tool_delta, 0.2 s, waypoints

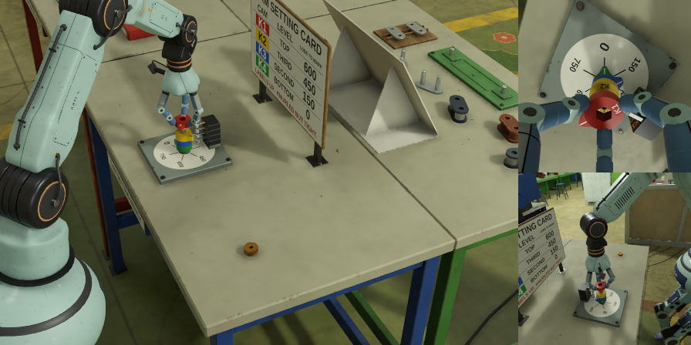R -192 1076 1618, -1 100 0, 91 1 42, 36, tips 0 -27 146, 22 13 145, -22 12 145. Base. Camera 1194, 0 61 79, 100 0 0

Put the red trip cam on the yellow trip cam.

R500500510500500500485t500519492i478485488m523487488
